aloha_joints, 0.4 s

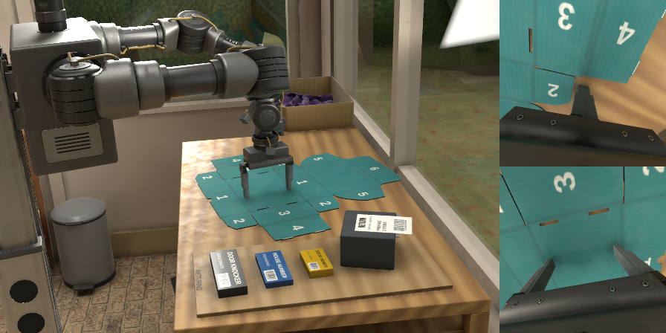R joints 90 3 -111 84 -69 3 81, 519 -40 23, 0 0 -100, -100 0 0, 110. L joints 91 15 -117 64 -66 12 -39, 625 207 18, 0 0 -100, 1 100 0, 0. Torso joints 794. Base. Camera 5 -1458 697, 29 88 -37, 94 -33 -6
[1.581, 0.264, -2.041, 1.126, -1.146, 0.204, -0.674, 0.00, 1.577, 0.047, -1.944, 1.461, -1.200, 0.045, 1.417, 1.00, 0.794, 0.000, 0.000, 0.000]

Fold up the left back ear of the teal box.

[1.561, 0.213, -2.055, 1.055, -1.141, 0.222, -0.696, 0.00, 1.541, 0.032, -1.960, 1.404, -1.181, 0.035, 1.394, 1.00, 0.794, 0.000, 0.000, 0.000]
